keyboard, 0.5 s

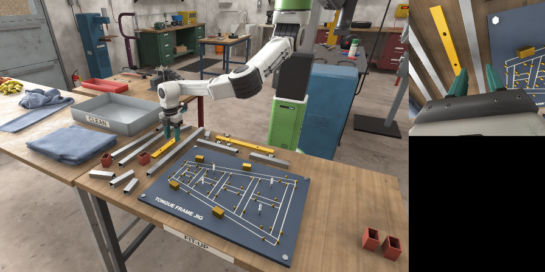R -153 553 949, 0 100 0, 88 0 -48, 42. Base. Camera 658, -1 50 87, 100 1 0

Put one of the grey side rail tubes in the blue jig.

> d20 f69 w38
